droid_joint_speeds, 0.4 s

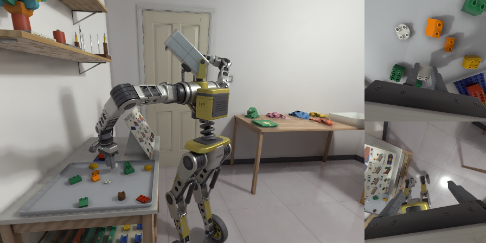R joints 148 46 -112 104 -47 103 -125, 344 -205 467, 0 0 -100, 0 -100 0, 110. L joints 78 114 -116 112 -94 53 100, 182 502 47, 2 -8 -100, 97 23 0, 30. Torso joints 421. Base. Camera -688 777 503, 72 -64 -25, -66 -75 1

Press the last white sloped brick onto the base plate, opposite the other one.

[0.00, 0.00, 0.00, 0.00, 0.00, 0.00, 0.00, 0.00, 0.04, -0.51, 0.41, -0.26, 0.18, 0.48, -0.85, 1.00, 0.000, 0.000, 0.000, 0.000]
